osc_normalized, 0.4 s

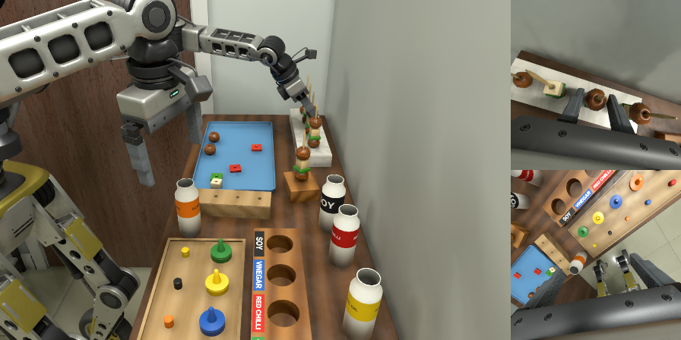R 497 -100 261, 1 9 -100, -24 -97 -9, 110. L 646 466 114, 54 20 -82, 34 -94 1, 39. Base. Camera 743 -558 551, -21 82 -53, 97 25 0

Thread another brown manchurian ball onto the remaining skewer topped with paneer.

[0.000, 0.000, 0.000, 0.000, 0.000, 0.000, -1.00, -0.223, -0.085, 0.020, 0.001, 0.000, 0.054, 0.18, 0.000, 0.000, 0.000]
